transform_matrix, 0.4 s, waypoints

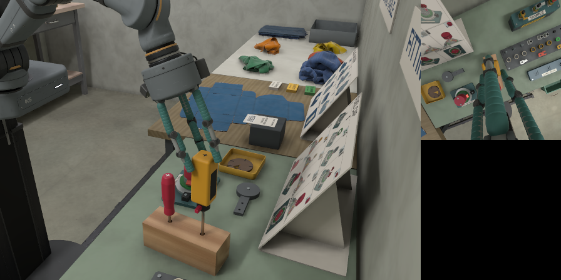R 748 -197 265, 42 -9 -90, 30 -93 22, 50. Base. Camera 959 -800 646, -27 84 -47, 95 33 3
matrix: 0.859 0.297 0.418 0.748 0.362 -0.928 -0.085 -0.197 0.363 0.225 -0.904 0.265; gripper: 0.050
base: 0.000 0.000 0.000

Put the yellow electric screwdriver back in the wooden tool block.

matrix: 0.858 0.297 0.420 0.747 0.363 -0.928 -0.086 -0.197 0.364 0.226 -0.904 0.256; gripper: 0.041
